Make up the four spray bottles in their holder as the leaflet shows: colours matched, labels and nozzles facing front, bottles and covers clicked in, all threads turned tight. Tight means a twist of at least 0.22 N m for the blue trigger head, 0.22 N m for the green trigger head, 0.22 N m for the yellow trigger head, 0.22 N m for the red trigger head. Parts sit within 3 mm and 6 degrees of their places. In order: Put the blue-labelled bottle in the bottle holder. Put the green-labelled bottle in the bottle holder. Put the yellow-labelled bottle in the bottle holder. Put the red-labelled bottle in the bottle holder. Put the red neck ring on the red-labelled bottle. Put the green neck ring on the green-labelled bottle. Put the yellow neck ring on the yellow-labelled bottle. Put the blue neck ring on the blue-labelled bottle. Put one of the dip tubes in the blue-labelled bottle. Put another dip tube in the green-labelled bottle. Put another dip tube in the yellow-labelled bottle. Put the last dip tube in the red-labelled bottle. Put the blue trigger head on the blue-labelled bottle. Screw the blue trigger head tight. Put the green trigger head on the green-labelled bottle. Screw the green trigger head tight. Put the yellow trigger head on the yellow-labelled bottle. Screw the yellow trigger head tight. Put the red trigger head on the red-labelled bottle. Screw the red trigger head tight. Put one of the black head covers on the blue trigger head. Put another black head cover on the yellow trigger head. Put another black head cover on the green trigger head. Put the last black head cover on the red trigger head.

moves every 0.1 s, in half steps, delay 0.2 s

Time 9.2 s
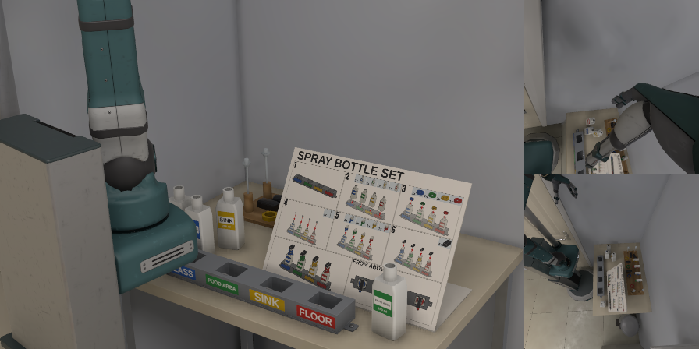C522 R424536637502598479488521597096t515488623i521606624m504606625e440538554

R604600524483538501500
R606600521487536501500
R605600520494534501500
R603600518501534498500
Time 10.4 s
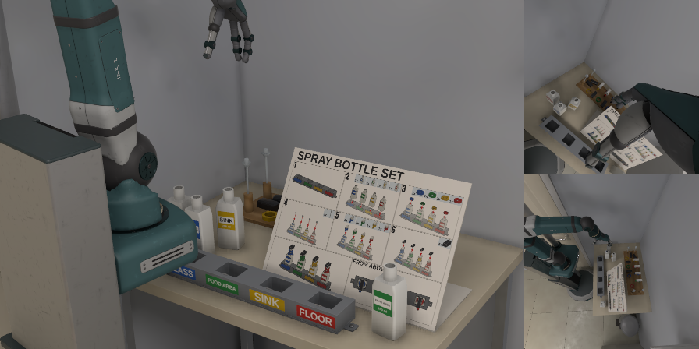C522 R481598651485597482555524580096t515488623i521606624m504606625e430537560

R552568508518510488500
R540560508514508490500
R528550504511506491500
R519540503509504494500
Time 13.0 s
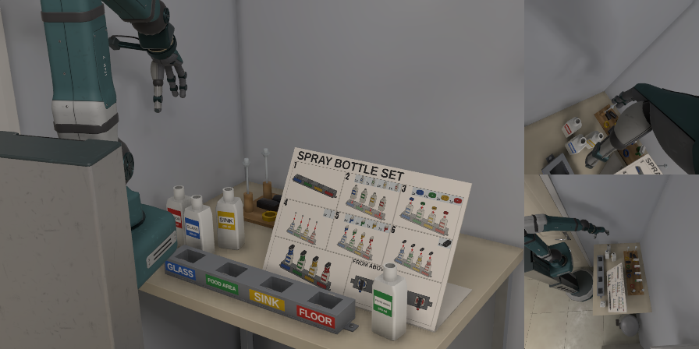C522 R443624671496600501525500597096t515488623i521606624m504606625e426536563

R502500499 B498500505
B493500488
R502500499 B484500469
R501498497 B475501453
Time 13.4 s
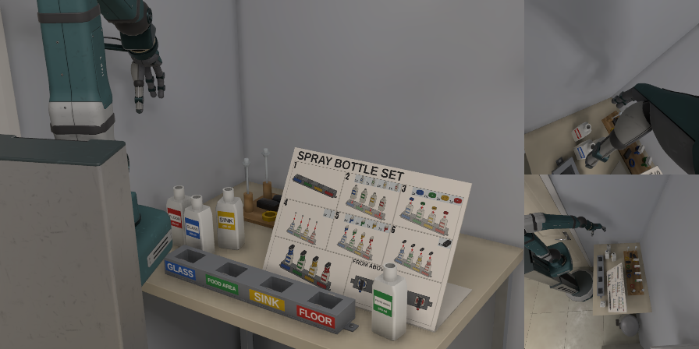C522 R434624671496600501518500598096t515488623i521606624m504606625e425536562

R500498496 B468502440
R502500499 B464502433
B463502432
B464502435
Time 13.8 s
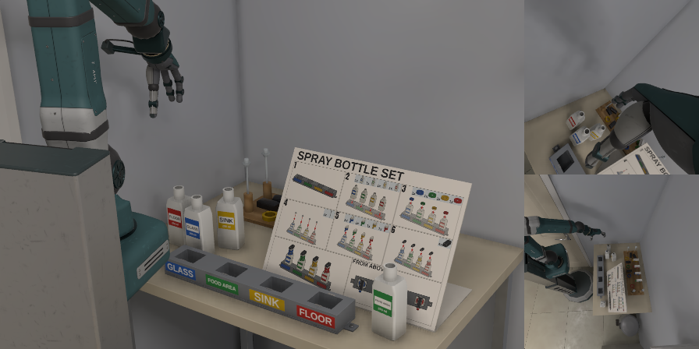C522 R446624660496600501530500595096t515488623i521606624m504606625e423536552

B468502442
R500500500 B475501454
B484501471
hold
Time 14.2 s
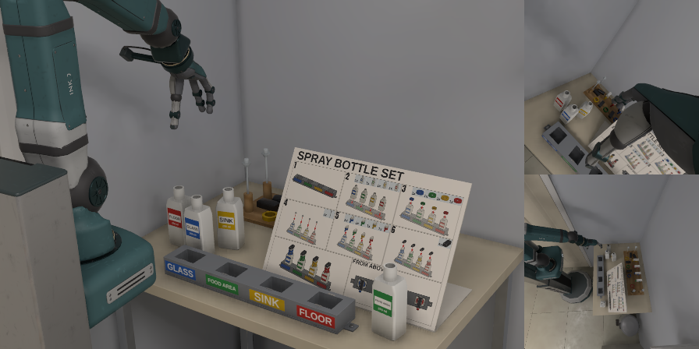C522 R461624639496600502548500588096t515488623i521606624m504606625e418536538

R500502503
hold
hold
hold
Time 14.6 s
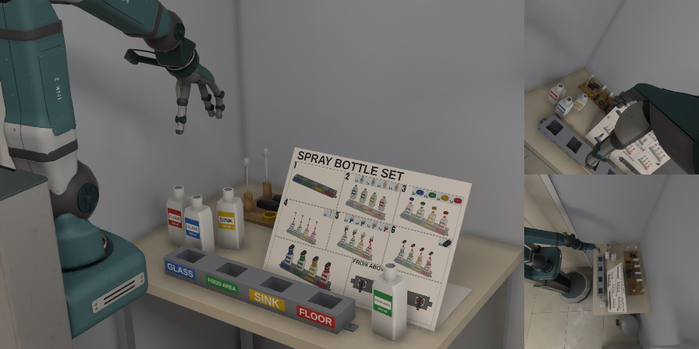C522 R464624633496600502552500585096t515488623i521606624m504606625e416536534

hold
hold
E500503
E499521
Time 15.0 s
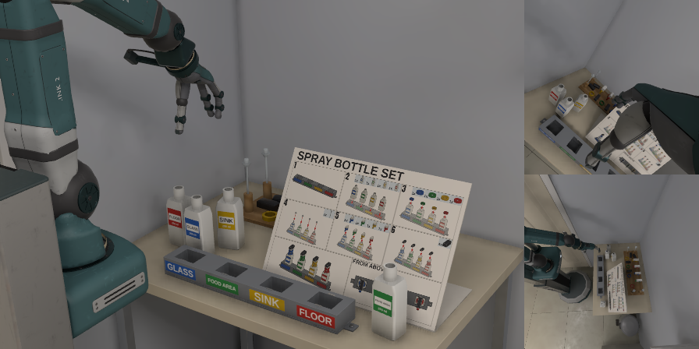C522 R464624633496600502552500585096t515488623i521606624m504606625e416536534

E498551
E497581
E497598
E497593
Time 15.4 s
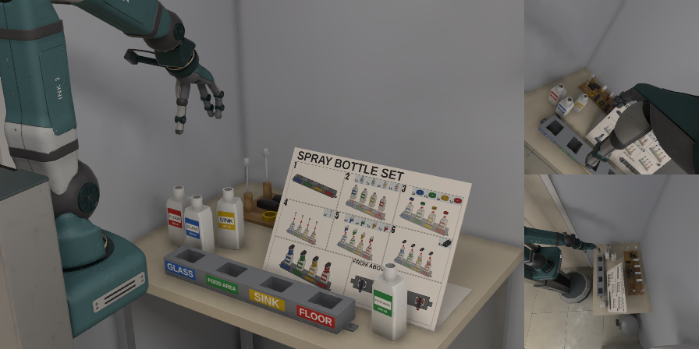C522 R464624634496600502552500585096t515488623i521606624m504606625e416536534

E498567
hold
hold
hold
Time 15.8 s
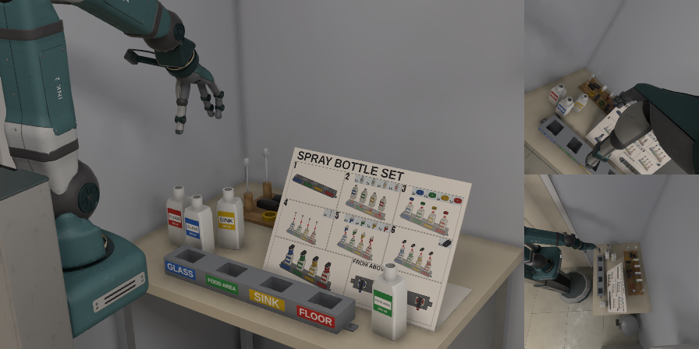C522 R464624634496600502552500585096t515488623i521606624m504606625e416536534

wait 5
Ri501500500
Ri502500500m501500500
Rm502500500
Ri502500500m502500500
hold
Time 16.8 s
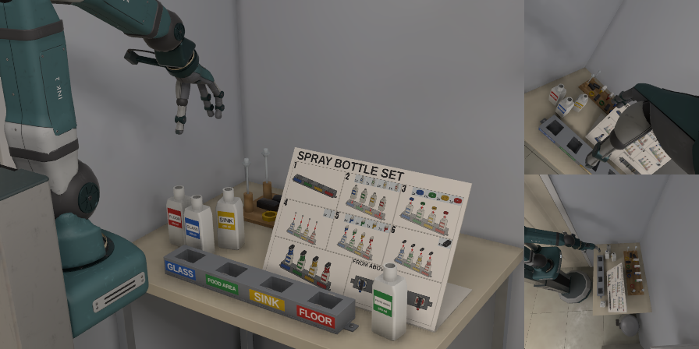C522 R464624634496600502552500585096t515488623i523605624m505606625e416536534

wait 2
R496512516500498500500t500502501i500497501m500498500
R490528534500494500500t500511501i500485501m500488500
R486556556500490500500t500512501
R482582571500488500500t500512501i500489500m500488500
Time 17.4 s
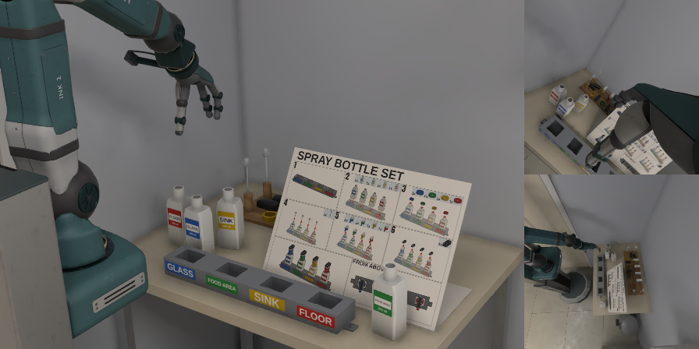C522 R463626635496600502551500586096t515489623i524604625m506605625e417536536

R481596578499488501500t500509501i500490500m500488500
R480602583499488501500t500504499i500489500m500488500
R480600583499490501500t500502498i500489500m500488500
R481596581500490500500t500506499i500495500m500489500
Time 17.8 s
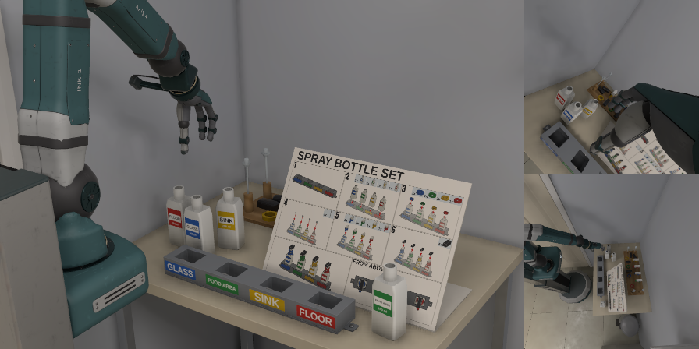C522 R461643650496600500544502590069t515504626i524586626m506589625e425538553

R484586575503492500500t500510500i500495500m500495500
R487576567504494498500t500511500m500495500
R488566557504494498500t499500500i500498500m500499500
R490558546504496498500t500508499i500494499m500493499
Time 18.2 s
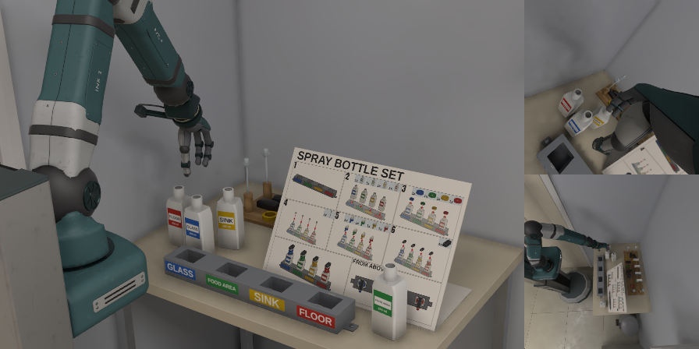C522 R458660665495600499538503592054t515509625i524578626m506578625e432546577

R493548534504496498500t500504500i500499500m500499500
R494540524
R498530514t500502500
R499520507i500501500
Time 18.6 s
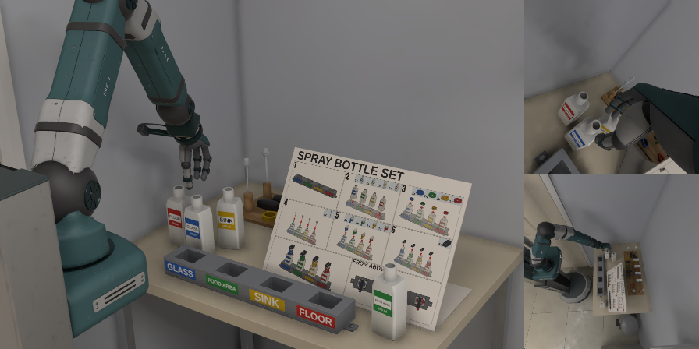C522 R456674675496600501534501594041t515517624i524574625m506574625e434555590

hold
hold
hold
hold
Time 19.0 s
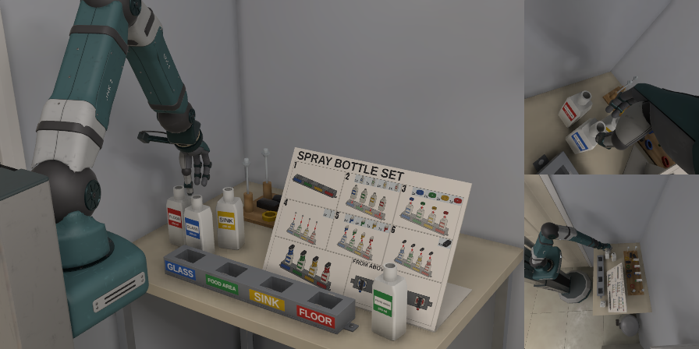C522 R456678677496600501534500594042t515518624i524575626m506575625e435558593

hold
R500514500
R499528499
R499534499
R499532499
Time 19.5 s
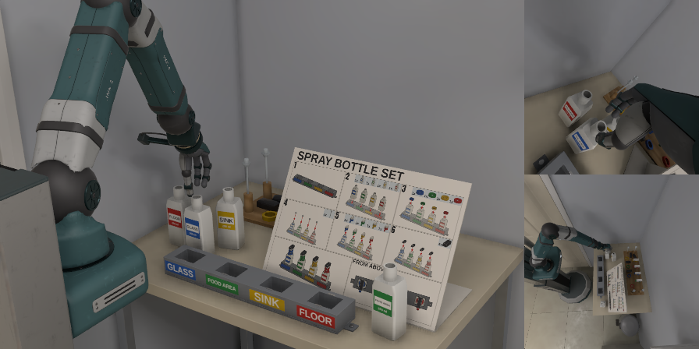C522 R456678677496600501534500594042t515519624i524575626m506575625e435558594

R500526500
R500520500
R500514500
R500508500t500505500i500495500m500495500
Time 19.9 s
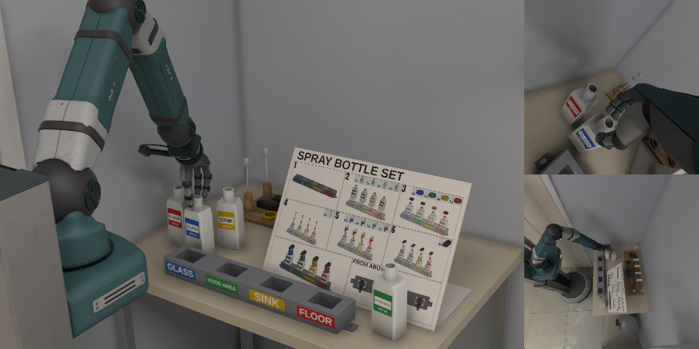C522 R456685677496600501534500594042t515519624i524575626m506575625e436562597

R500504500
Ri500494500m500495500
Rt500504500i500494500m500495500
Rt500504500i500494500m500495500
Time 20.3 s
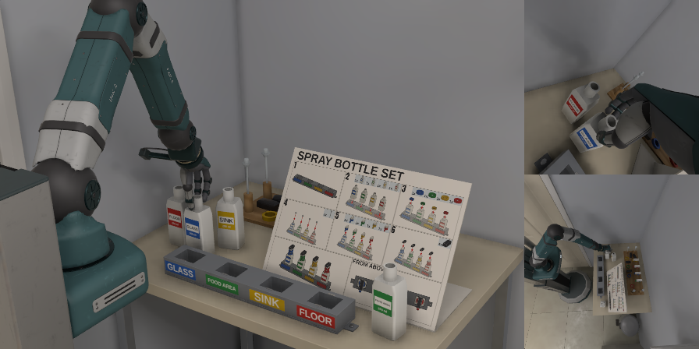C522 R456687677496600501534500594034t515522624i524571626m506571625e436563598

Rt500504500i500494500m500495500
Rt500504500i500494500m500495500
Rt500504500i500494500m500495500
Rt500504500i500494500m500495500
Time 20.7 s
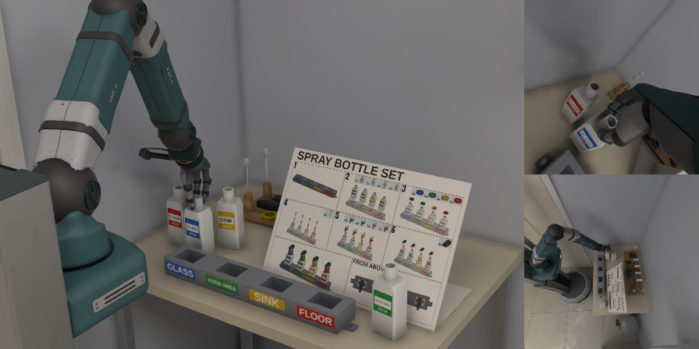C522 R456687677496600501534500594023t515526624i524564626m506565625e436563598

Rt500501500i500498500m500499500
Rt500505499i499498499m500498499
hold
R499502499500496497500t500507499i499496499m500496499
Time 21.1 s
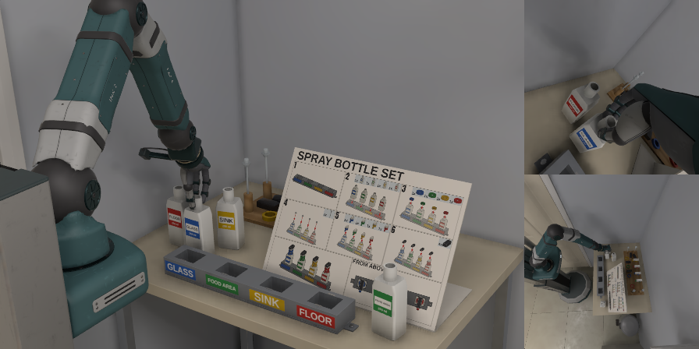C522 R456687677496600501534500594020t515526625i524560626m506563626e436563598

R497502500498482487500
R496502502495468479500
R497502500494476483500
R499502499497490494500
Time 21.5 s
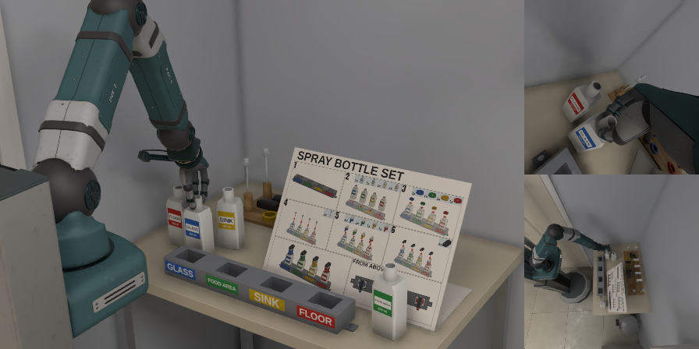C522 R456687677502600500526499597019t515527625i524560626m506562626e436563599

hold
hold
R499502501500500500500t500509498m500496498
R500500500t501515496i499493498m500493497
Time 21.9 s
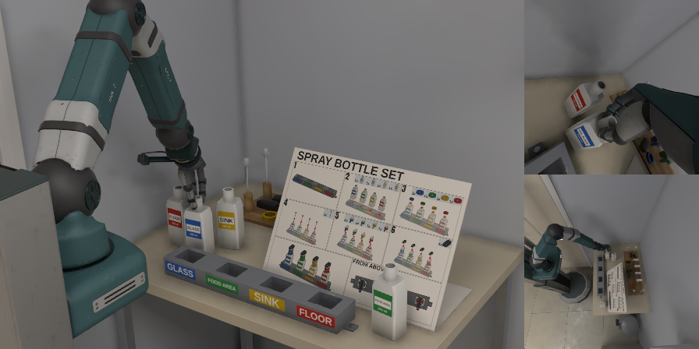C522 R456687677507600499518500598019t515527625i524560626m506562626e436563599

R500484500t502522492i498490496m500490495
R500464497t502524492i498489496m500489495
R501442484500502500500
R503430467501504501500t502522493
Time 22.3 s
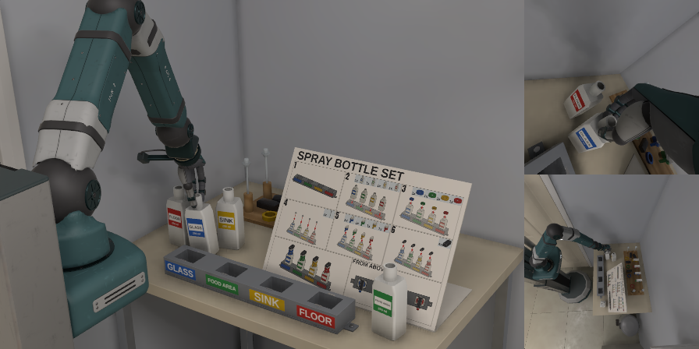C522 R455685677507600498518500598017t516529624i524560626m506562626e435562598

R501432455504506501500
R495444446504508504500
R488468442503508506500
R487488444503508506500
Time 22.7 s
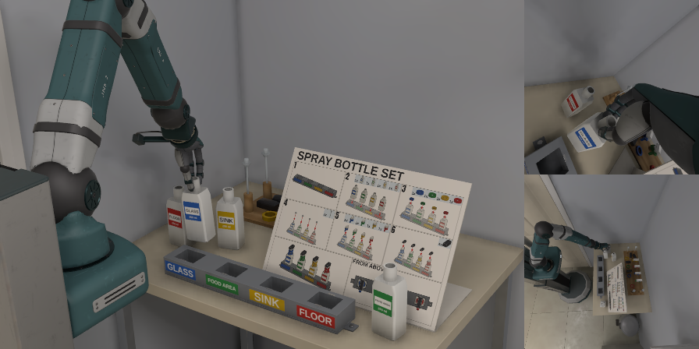C522 R455672669507600500521498598017t516529624i524560626m507562626e433553588

R488502448500508506500
R492508456497508506500
R496510466497508506500
R501510473496506504500
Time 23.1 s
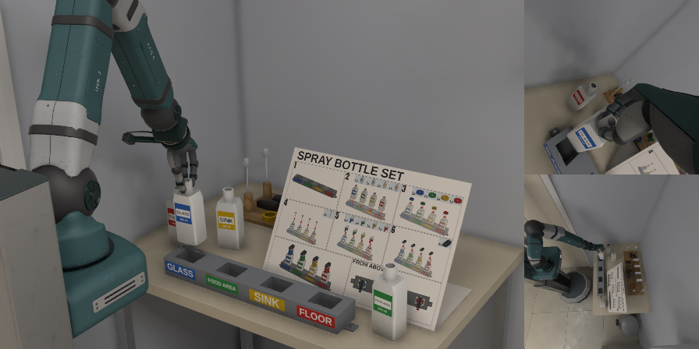C522 R452669658503600502527497596017t516529624i524560626m507562626e431547579

R501508482497504503500
R500508492
hold
hold
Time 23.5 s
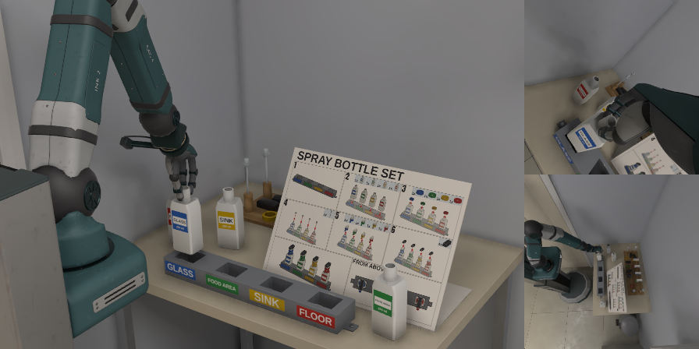C522 R452671653500600500531500595017t516529624i524560626m507562626e431546577

hold
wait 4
R504508501501502501500
R506516503
R504520504501502501500
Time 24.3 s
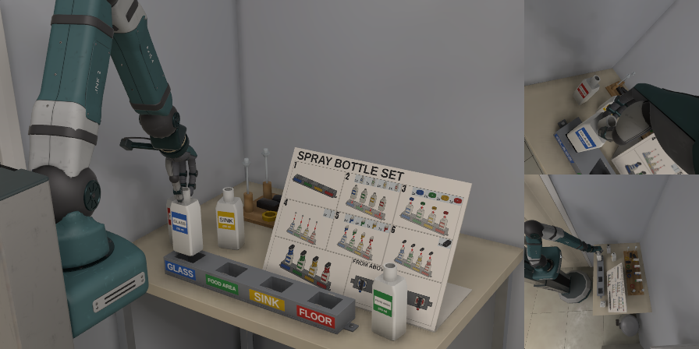C522 R452672653500600500531500595017t516529624i524560626m507562626e431546577

R501516501
R500514500
R501516499
R500522500
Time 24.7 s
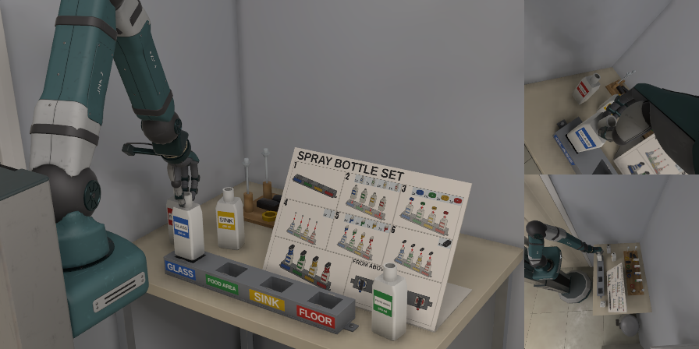C522 R452676654499600501533499594017t516529624i524560626m507562626e432548580

R500526500
R497530500501498499500
R497530500
R497530500499498499500
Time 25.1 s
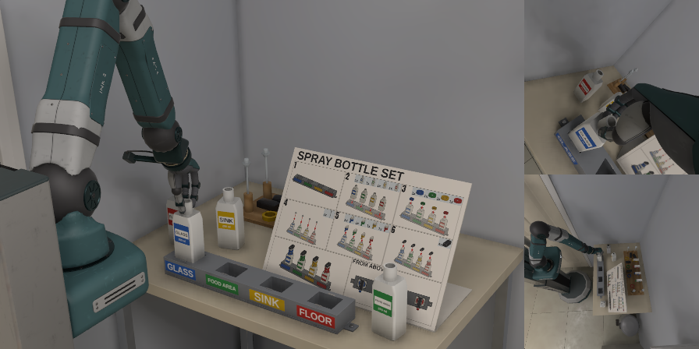C522 R452680653499600501533499594017t516529624i524560626m507562626e433551584

R499526501
R500520500
R499518499
R499520499500500500500
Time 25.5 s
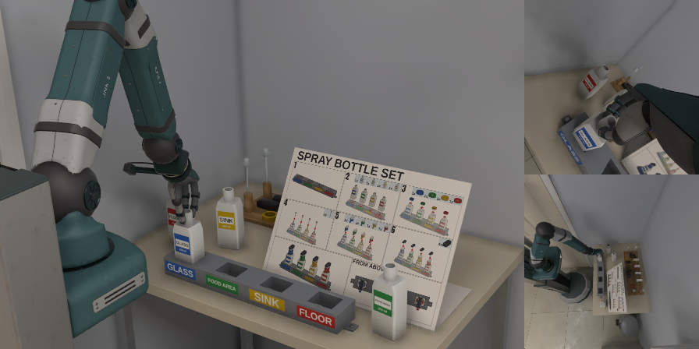C522 R452686654500600501531499595017t516529624i524560626m507562625e435554589

R500522500
R500522497
hold
hold
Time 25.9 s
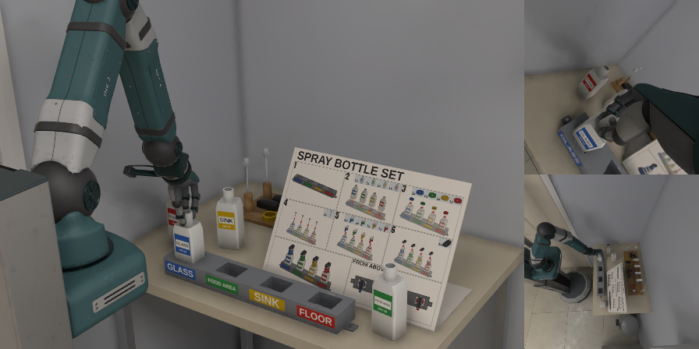C522 R452687654500600502531498595017t515528624i524559625m507561624e435555590

hold
R499514499t501512497i499495498m500495498
R499510499t500499500i500499500m500499500
R499506499t500498500i500502500m500502500
R499502499t500496500i500504500m500504500
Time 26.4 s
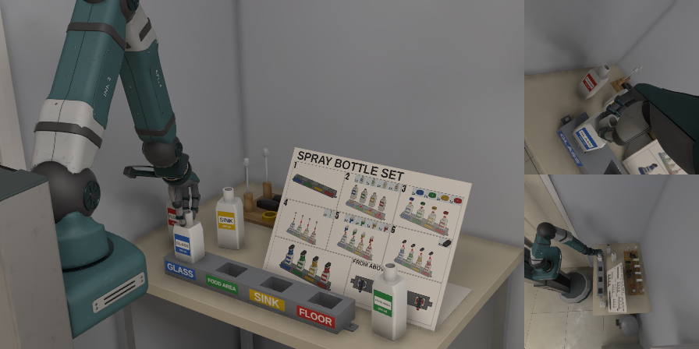C522 R452687654500600502531498595017t515528625i524559625m507561624e435555590

Rt500491500i501514500m500511501
R500496497t500489500i501518500m500514501
R500478500t500494500i500512500
R503460500t500499500m500504500
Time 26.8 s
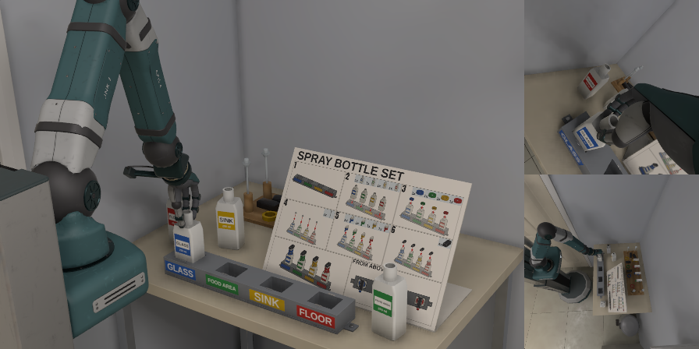C522 R452687654500600501531499595032t515521625i524567625m507569625e435555590

R507456496500502500500i499499500
R517462488500504500500
R544474473500512500500
R574484454500518497500
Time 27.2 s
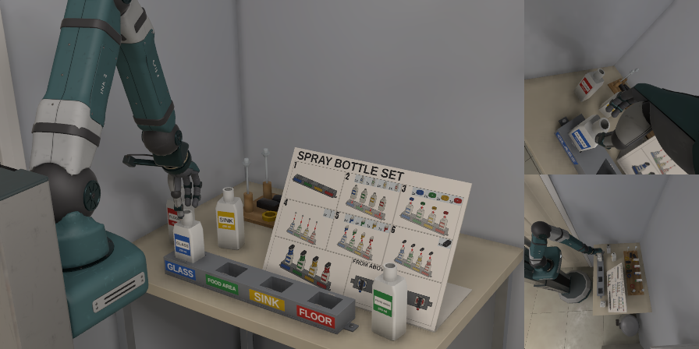C522 R453680653500600501532499595043t515518625i524576625m507576625e434551585

R597492440503522494500
R611498431504522490500
R615502427505522486500
R616504426504522484500
